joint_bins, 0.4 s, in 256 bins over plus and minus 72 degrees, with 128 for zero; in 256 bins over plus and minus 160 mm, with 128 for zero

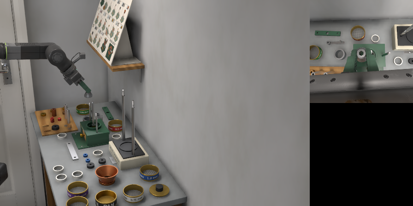R joints 53 16 80 1 48 -2, 346 -478 253, 37 -46 -81, -78 -63 -1, 18. Torso joints 273. Base. Camera -1303 -1129 989, 89 18 -42, 21 -98 2

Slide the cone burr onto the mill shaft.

131 131 125 124 129 134 0 128 128 128 128
